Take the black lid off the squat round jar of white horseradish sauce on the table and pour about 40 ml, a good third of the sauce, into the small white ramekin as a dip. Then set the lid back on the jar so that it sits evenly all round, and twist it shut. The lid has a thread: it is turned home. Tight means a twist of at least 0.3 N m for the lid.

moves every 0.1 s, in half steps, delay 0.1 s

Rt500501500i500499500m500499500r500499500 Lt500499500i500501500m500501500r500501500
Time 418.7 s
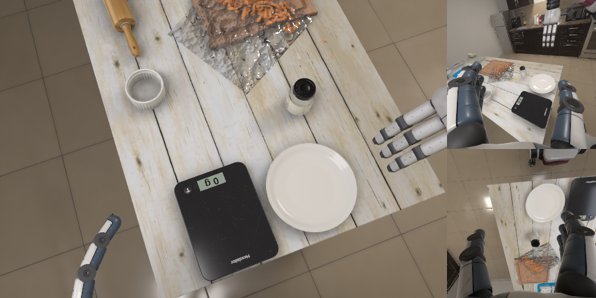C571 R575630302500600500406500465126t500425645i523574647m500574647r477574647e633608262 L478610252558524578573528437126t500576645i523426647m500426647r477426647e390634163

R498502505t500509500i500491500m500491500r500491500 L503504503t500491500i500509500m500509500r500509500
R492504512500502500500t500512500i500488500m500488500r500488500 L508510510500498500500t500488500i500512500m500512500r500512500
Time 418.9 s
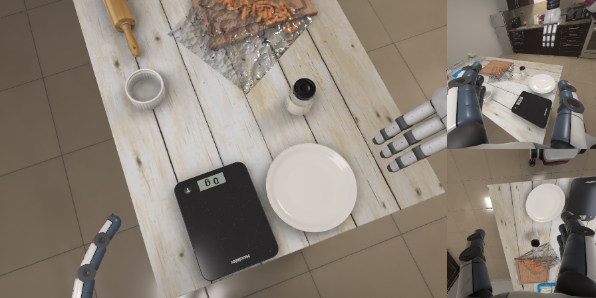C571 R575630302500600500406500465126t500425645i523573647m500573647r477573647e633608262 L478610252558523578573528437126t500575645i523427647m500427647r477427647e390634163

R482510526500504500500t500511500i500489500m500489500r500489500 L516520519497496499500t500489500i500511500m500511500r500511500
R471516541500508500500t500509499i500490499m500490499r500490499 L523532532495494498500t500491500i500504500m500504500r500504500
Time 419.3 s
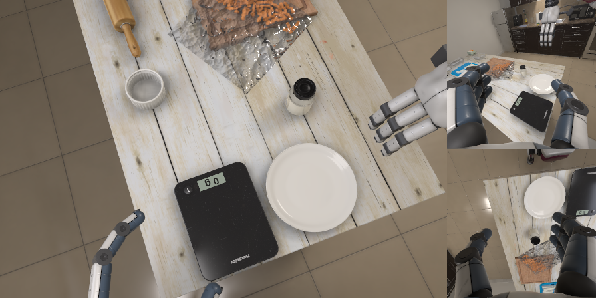C571 R570633309500600499405500469103t500438645i523558647m500558647r477558647e629607264 L482615257556525579575526439107t500562646i523438647m500438647r477438647e391632166

R443536580502516499500t500506500i500490500m500490500r500490500 L548566563492486497500t500490502i500509501m500509501r500509501
R442540583502518499500t500507500i500494500m500494500r500494500 L550570567492486497500t500499499i500502500m500502500r500502500
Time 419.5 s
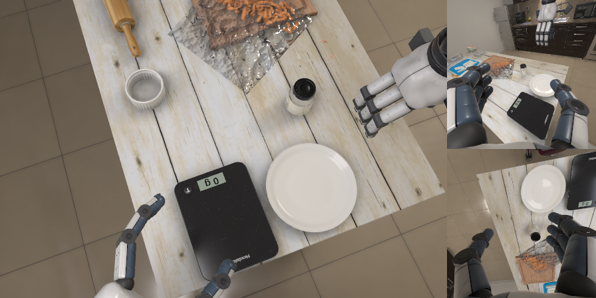C571 R565636317500600499403500474093t500441645i523552647m500552647r477552647e623606268 L487622264553526581578523442105t500562646i523440647m500440647r477440647e392629172

R444544582503518501500t500508500i500496500m500496500r500496500 L551572566492484495500t500498499e527478603
R444550582503520501500t500509500i500498500m500498500r500498500 L551574566492484495500t500488500i500506500m500506500r500506500
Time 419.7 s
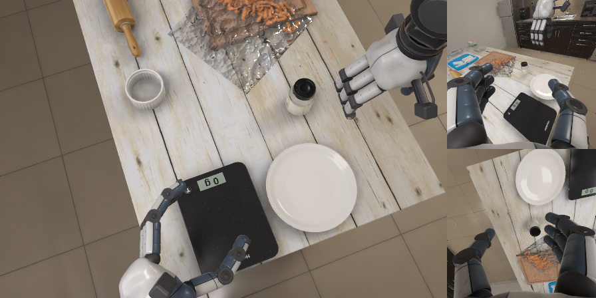C571 R559640326501600499402500481086t500444645i523548647m500548647r477548647e615606273 L492629271549528583581521445097t500558646i523444647m500444647r477444647e394625181

R445558579503522501500i500494500m500494500r500494500 L550576567492482495500t500501499i500499500m500499500r500499500
R447562574503524501500t500501500i500499500m500499500r500499500 L547578565493482494500t500493500i500504500m500504500r500504500
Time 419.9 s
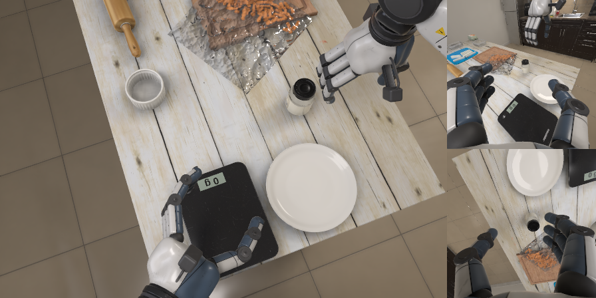C571 R553646334500600499401500488080t500449645i523547647m500547647r477547647e606608277 L497637278545530584584517449093t500555646i523445647m500445647r477445647e398623193

R453570568503526501500t500501500i500499500m500499500r500499500 L546578564493480492500t500506498i500496499m500496499r500496499
R459578559503528501500t500513499i500495500m500495500r500495500 L544580562491478493500t500505499e559532612
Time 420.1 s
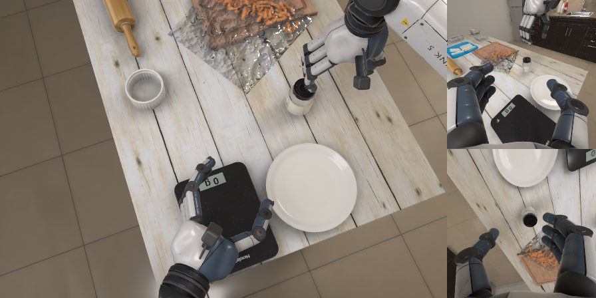C571 R547653342500600499400500497076t500450645i523544647m500544647r477544647e598611281 L502646285540531586588514454091t500554646i523445647m500445647r477445647e403624205

R470578544503528501500t500502499i500501500m500501500r500501500 L540582559491476493500
R480570527502524499500 L537584556492474490500i500498500m500498500r500498500
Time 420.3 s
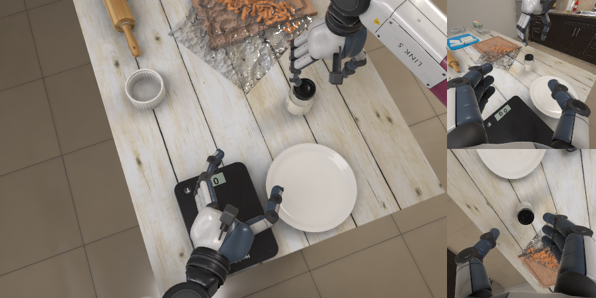C571 R543662348500600499400500508071t500454645i523543647m500543647r477543647e592615285 L507654292534533588592510461097t500558645i523443647m500443647r477443647e409627217

R490552513502518499500t500496500 L532576548492474490500
R495534504501512502500i500502500m500502500r500502500 L521566537493476492500
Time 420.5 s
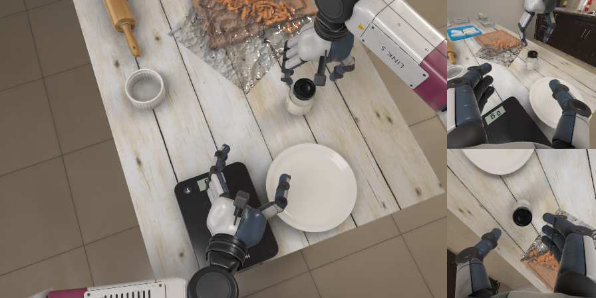C571 R542667350501600500401501514071t500455645i523544647m500544647r477544647e589619287 L510661297529535589594506467099t500559645i523442646m500442646r477442646e416631227

R501520502501506502500 L512550525495480493500
R500508500 L506534515496486495500
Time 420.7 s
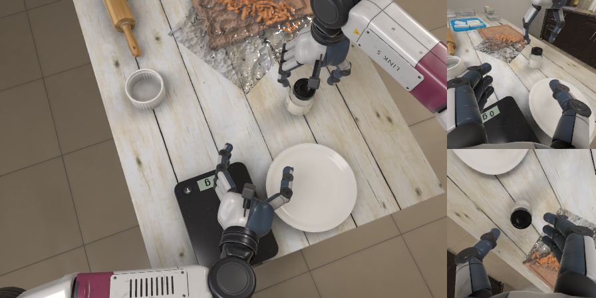C571 R541671350500600500402500519075t500453645i523545647m500545647r477545647e589620288 L512668301522536591597502475100t500560645i523442647m500442647r477442647e422635234

L502518506
hold
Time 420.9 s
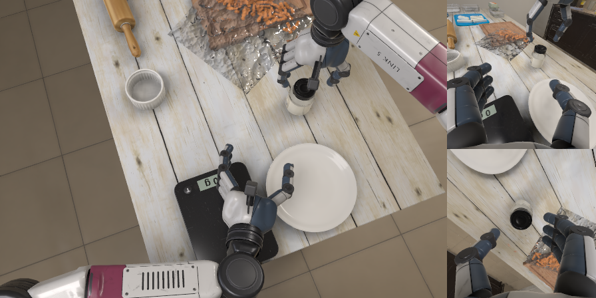C571 R541672350500600500402500520076t500452645i523545647m500545647r477545647e590620288 L513672303517537591598500481100t500560645i523442647m500442647r477442647e425637237

L500502500
hold
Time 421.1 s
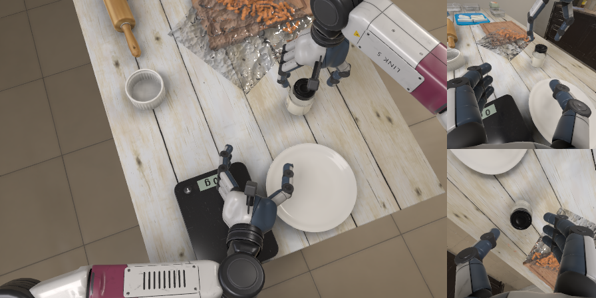C571 R541672350500600500402500520076t500452645i523545647m500545647r477545647e590620288 L513673303517537591598500481100t500560645i523442647m500442647r477442647e425638237

Rt500501500i500499500m500499500r500499500
R500502500t500505500i500495500m500495500r500495500
R499508498
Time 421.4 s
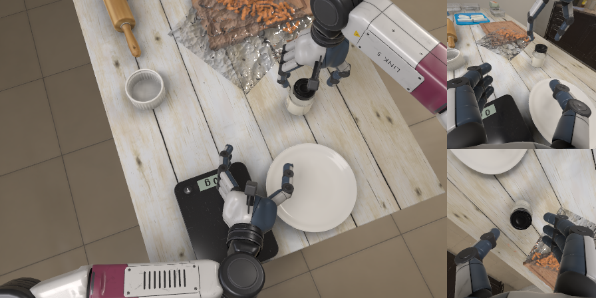C571 R541672350500600500402500520076t500452645i523545647m500545647r477545647e590620288 L513673303517538591598500481100t500560645i523442647m500442647r477442647e425638237

R501520497t500505500i500495500m500495500r500495500
R500530496t500505500i500495500m500495500r500495500
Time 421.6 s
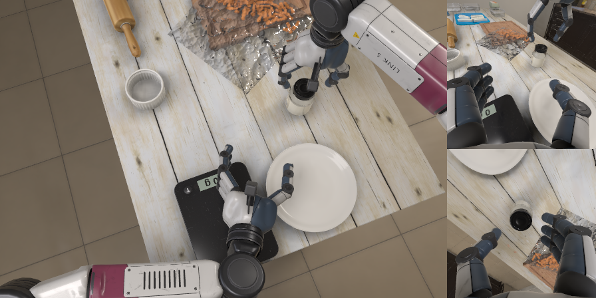C571 R541673350500600500402500520069t500456645i523542647m500542647r477542647e590620288 L513673303517538591598500481100t500560645i523442647m500442647r477442647e425638237

R499536498t500505500i500495500m500495500r500495500
R499538498t500505500i500495500m500495500r500495500
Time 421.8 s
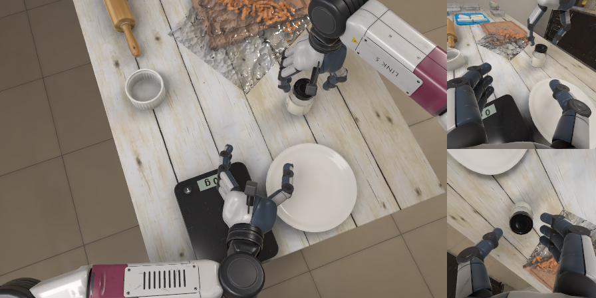C571 R541677350500600500402500520064t500458645i523539647m500539647r477539647e591621288 L513673303517538591598500481100t500560645i523442647m500442647r477442647e425638237

R500532500t500505500i500495500m500495500r500495500
R500522500t500505500i500495500m500495500r500495500
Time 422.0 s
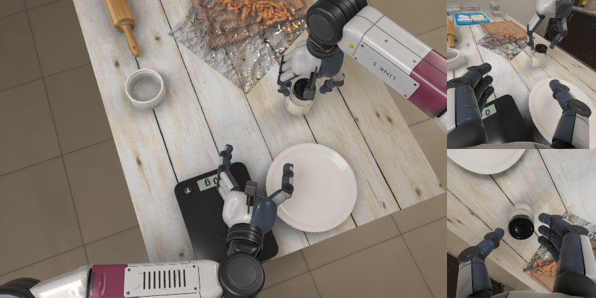C571 R541681350500600500402500520059t500460645i523537647m500537647r477537647e592622289 L513673303517538591598500481100t500560645i523442647m500442647r477442647e425638237

R500510500t500505500i500495500m500495500r500495500
Rt500505500i500495500m500495500r500495500
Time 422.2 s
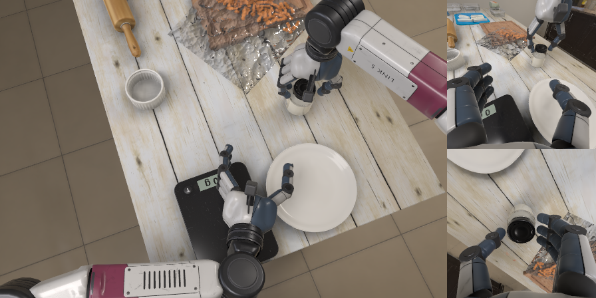C571 R541683350500600500402500520053t500463645i523534647m500534647r477534647e593623289 L513673303517538591598500481100t500560645i523442647m500442647r477442647e425638237

R500500500t500505500i500495500m500495500r500495500
Rt500505500i500495500m500495500r500495500
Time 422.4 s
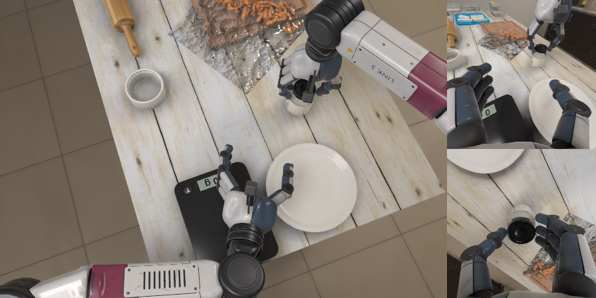C571 R541683350500600500402500520049t500465645i523531647m500532647r477531647e593623289 L513673303517537591598500481100t500560645i523442647m500442647r477442647e425638237

Rt500501500i500495500m500499500r500495500
Ri500495500r500495500
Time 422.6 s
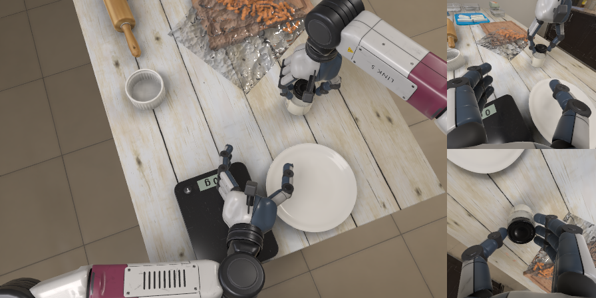C571 R541683350500600500402500520047t500466645i523529647m500531647r477529647e593624289 L513673303517538591598500481100t500560645i523442647m500442647r477442647e425638237

Ri500495500r500495500
Ri500495500r500495500
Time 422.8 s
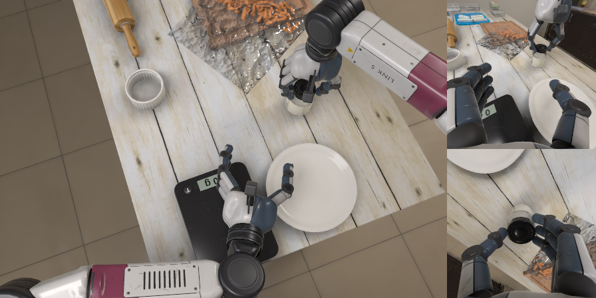C571 R541683350500600500402500520048t500466645i523526647m500531647r477526647e593624289 L513673303517538591598500481100t500560645i523442647m500442647r477442647e425638237

Ri500495500r500495500
Ri500495500r500495500
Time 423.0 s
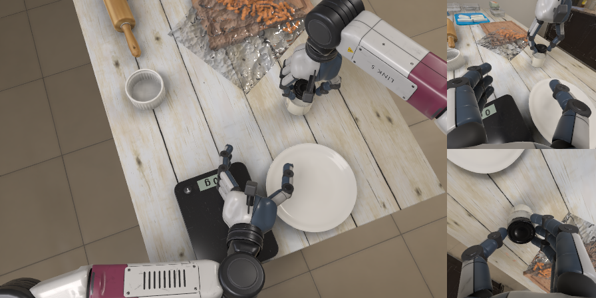C571 R541683350500600500402500520048t500466645i523523647m500531647r477523647e593624289 L513673303517538591598500481100t500560645i523442647m500442647r477442647e425638237

Ri500495500r500495500
Rt500502500i500499500r500499500
Rt500516496i500494497m500492498r500494497
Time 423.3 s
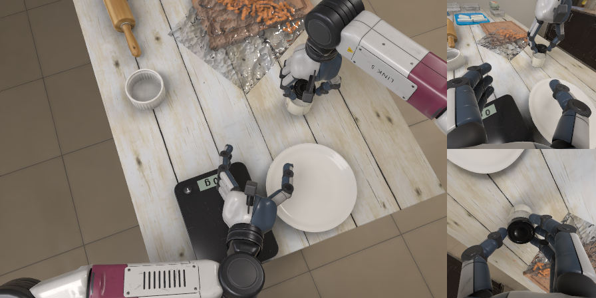C571 R541683350500600500402500520048t500466645i523521647m500531647r477521647e593624289 L513673303517538591598500481100t500560645i523442647m500442647r477442647e425638237

Rt500528491i500488495m500486496r500488495
Rt500534486i500483493m500482495r500483493
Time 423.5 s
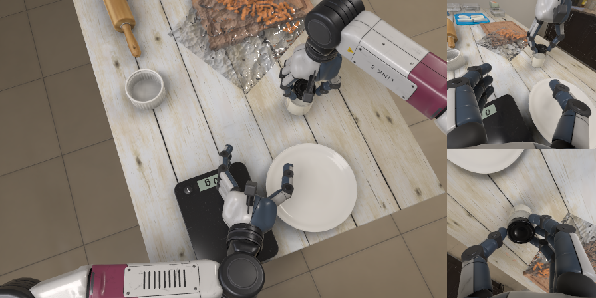C571 R541683350500600500402500520046t500467645i523521647m500531647r477521647e593624289 L513673303517538591598500481100t500560645i523442647m500442647r477442647e425638237

Rt500532487i500484494r500484494
Rt500532487i500483494m500481495r500483494 Lt500498500i500501500m500501500r500501500
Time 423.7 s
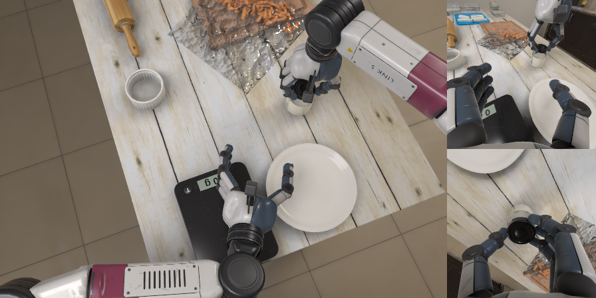C571 R541683350500600500402500520044t500469644i523520646m500530646r477520646e593624289 L513673303517538591598500481100t500560645i523442647m500442647r477442647e425638237

R500494500m500480495 Lt500489500i500509500m500509500r500509500
R499486498t500531488 Lt500487500i500512500m500512500r500512500
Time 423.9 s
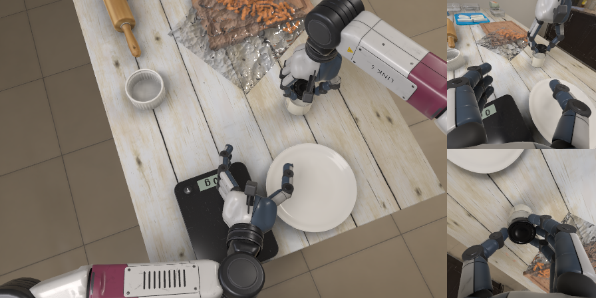C571 R541683350500600500402500520043t500470644i523520646m500530646r477520646e593624289 L513673303517538591598500481100t500559645i523442647m500442647r477442647e425638237

R496468495 Lt500490500i500512500m500512500r500512500
R491450493500498500500 Lt500494500i500505500m500505500r500505500
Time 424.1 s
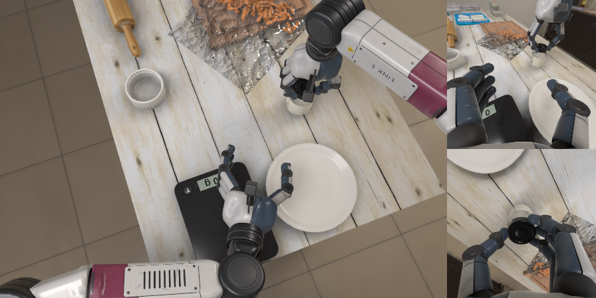C571 R541682350500600500402500520043t500470644i523520646m500530646r477520646e593623289 L513673303517538591598500481087t500553645i523448647m500448647r477448647e425638237

R476436483500494500500 L501500504t500496500i500505500m500505500r500505500
R458434469500488500500 L502504510502498499500t500496500i500505500m500505500r500505500
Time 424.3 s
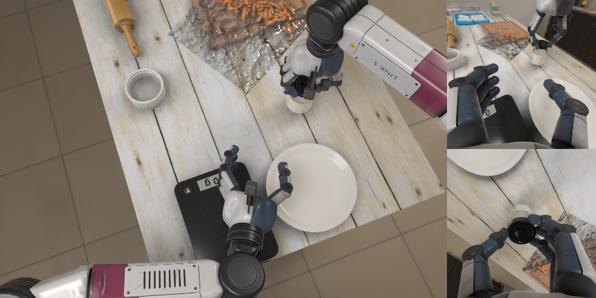C571 R540679349500600500402500520043t500470644i523520646m500530646r477520646e592621288 L513673303517538591598500481078t500549645i523453647m500453647r477453647e425638237

R440444457499486498500 L502508521506498498500t500502500i500503500m500503500r500503500
R428464448499486498500 L507510534508500499500t500489500i500509500m500509500r500509500
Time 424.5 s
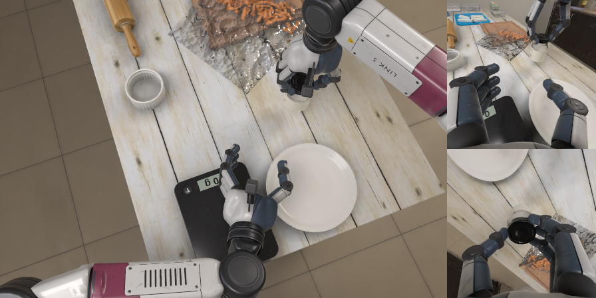C571 R536670346500600500401500515043t500470644i523520646m500530646r477520646e589618287 L513673304517537591598500482074t500547645i523455647m500455647r477455647e426638238

R431482450500490500500 L508514548510500498500t500497500i500501500m500501500r500501500
R442494456500492500500 L511516562514500499500t500494500i500504500m500504500r500504500e515542518
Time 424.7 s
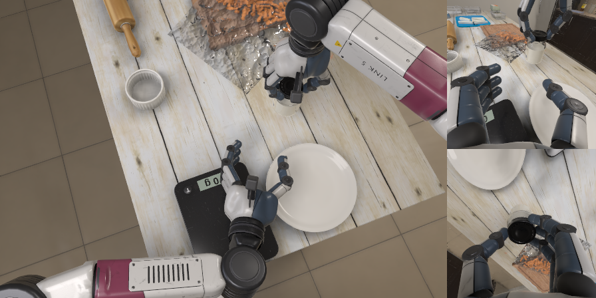C571 R529666340501600500401500510043t500470644i523520646m500530646r477520646e585615285 L514674307517534592598500482071t500547645i523458647m500458647r477458647e427640239

R457498467e482498498 L514518568518502497500t500501500i500498500m500498500r500498500e519548521
R470500479 L512518568520500496500i500498500m500498500r500498500e522546519
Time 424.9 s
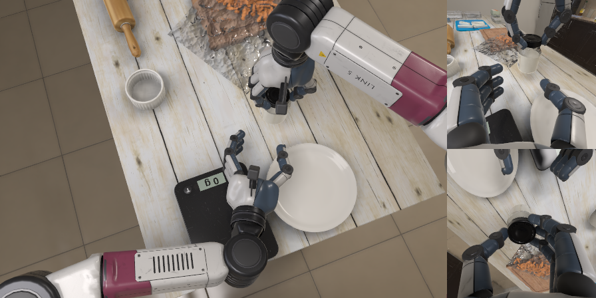C571 R522665336501600500400500507043t500470644i523520646m500530646r477520646e582614284 L515676314517530594598500482065t500542645i523460647m500460647r477460647e429644241

R486502491 L512518564517500495500e522542519
L510510554516500496500e520534514
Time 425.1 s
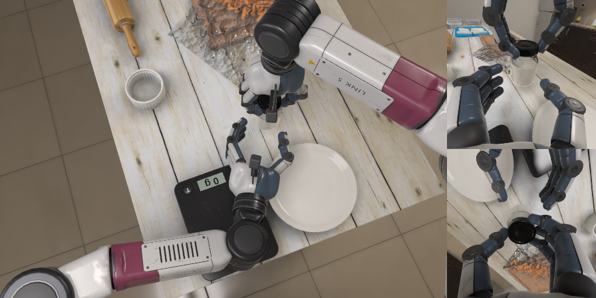C571 R519665333501600500400501507043t500470644i523520646m500530646r477520646e581614284 L516677319517525595598500482065t500542645i523460647m500460647r477460647e431649243

L507508536512500498500
R500498500 L505504524508500499500
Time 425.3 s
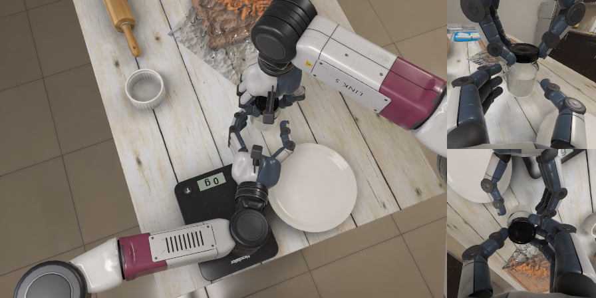C571 R518666333501600500400501507043t500470644i523520646m500530646r477520646e581614284 L517679327518518597598500482067t500543645i523459647m500459647r477459647e434652245

L502502512
hold
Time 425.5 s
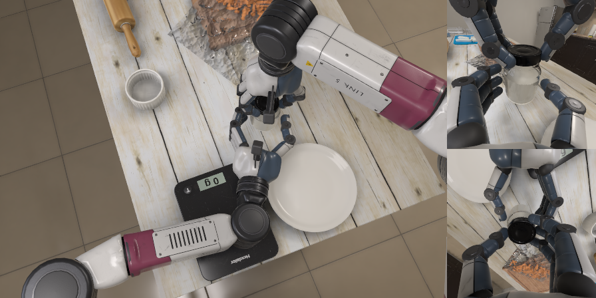C571 R518665333501600500400501507043t500470644i523520646m500530646r477520646e581614284 L518679330518515597598500482067t500543645i523458647m500458647r477458647e435654246

L498500501
L500500500
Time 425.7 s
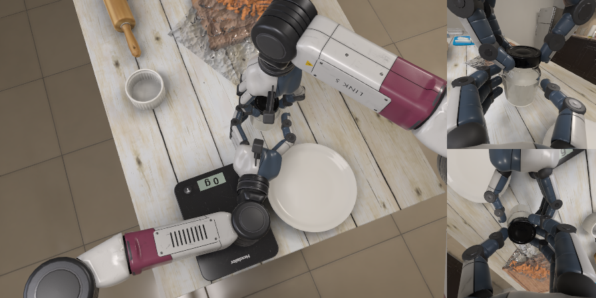C571 R518666333501600500400501507043t500470644i523520646m500530646r477520646e581614284 L518679331518514597598500482067t500543645i523458647m500458647r477458647e435654246

Lt500499500i500501500m500501500r500501500
Lt500495500i500505500m500505500r500505500
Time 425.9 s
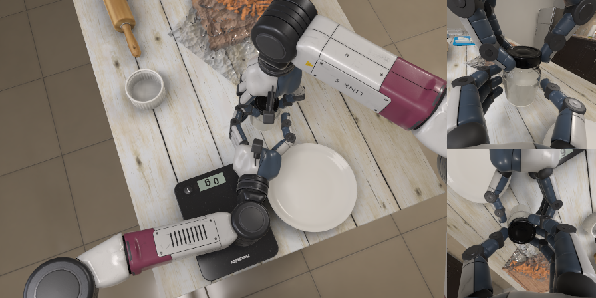C571 R518666333500600500400500507043t500470644i523520646m500530646r477520646e581614284 L518679331518514597598500482067t500543645i523458647m500458647r477458647e435654246

hold
Li500505500m500505500r500505500
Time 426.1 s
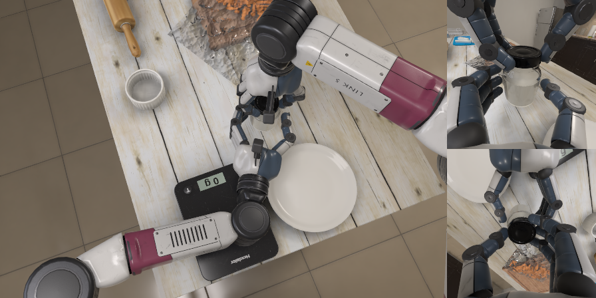C571 R518666333501600500400500507043t500470644i523520646m500530646r477520646e581614284 L518679331518514597598500482066t500543645i523459647m500459647r477459647e435654246

Lt500495500i500505500m500505500r500505500
Lt500495500i500505500m500505500r500505500
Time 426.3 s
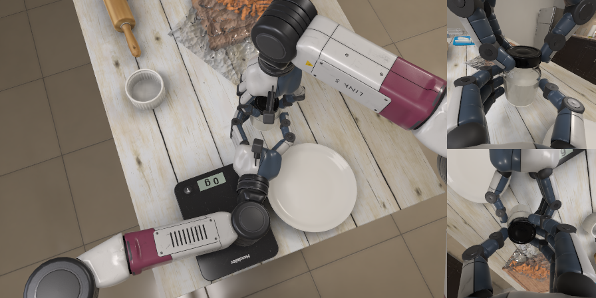C571 R518666333501600500400500507043t500470644i523520646m500530646r477520646e581614284 L518679331518514597598500482059t500539645i523462647m500463647r477463647e435654246

Lt500495500i500499500m500505500r500505500
Lt500500499i500499500m500499500r500505500
